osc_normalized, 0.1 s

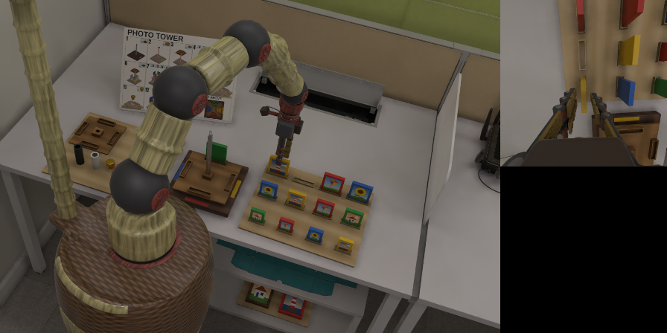R 668 -32 101, -1 0 -100, -96 -26 1, 30. Base. Camera -556 -586 1454, 60 33 -73, 56 -82 9

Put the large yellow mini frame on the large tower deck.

[0.001, -0.001, -0.054, 0.000, 0.000, 0.000, 0.54, 0.000, 0.000, 0.000]
